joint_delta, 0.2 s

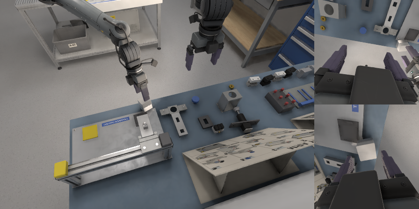R joints -31 7 -49 90 35 -43 88, 133 -17 891, 25 9 -96, -92 -27 -27, 70. L joints -41 9 -9 132 2 -90 11, 195 216 1067, 0 0 -100, 0 -100 0, 94. Torso joints 738. Base. Camera 625 -77 1500, -56 15 -82, 28 96 -2

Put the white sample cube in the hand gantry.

R498503502502495502502500 L500499501500500500499500 B500500500
